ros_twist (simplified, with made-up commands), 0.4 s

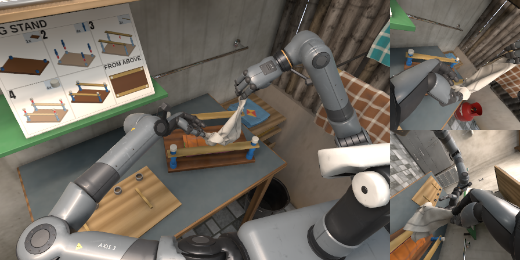R 524 -49 1240, 37 25 -90, -31 94 14, 0, tips 14 42 124, 24 51 125, 6 52 125, -13 48 121. L 515 85 1118, -35 -85 -40, -93 26 26, 29, tips 17 -25 124, 26 -70 125, 6 -70 125, -15 -71 122. Base. Camera -51 303 1730, 66 -23 -71, -27 -96 7

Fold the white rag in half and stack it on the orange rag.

right_twist: {linear: {x: 0.000, y: 0.000, z: 0.000}, angular: {x: 0.00, y: 0.00, z: 0.00}}
right_gripper: {position: 0.000}
right_thumb: {thumb_x: 0.000, thumb_y: 0.000, thumb_z: 0.000}
right_index: {index_x: 0.000, index_y: 0.000, index_z: 0.000}
right_middle: {middle_x: 0.000, middle_y: 0.000, middle_z: 0.000}
right_ring: {ring_x: 0.000, ring_y: 0.000, ring_z: 0.000}
left_twist: {linear: {x: 0.000, y: 0.000, z: 0.000}, angular: {x: 0.00, y: 0.00, z: 0.00}}
left_gripper: {position: 0.041}
left_thumb: {thumb_x: 0.000, thumb_y: -0.004, thumb_z: -0.001}
left_index: {index_x: 0.002, index_y: 0.002, index_z: -0.002}
left_middle: {middle_x: 0.000, middle_y: -0.009, middle_z: -0.003}
left_ring: {ring_x: 0.000, ring_y: 0.000, ring_z: 0.000}
cmd_vel: {linear: {x: 0.000, y: 0.000}, angular: {z: 0.000}}
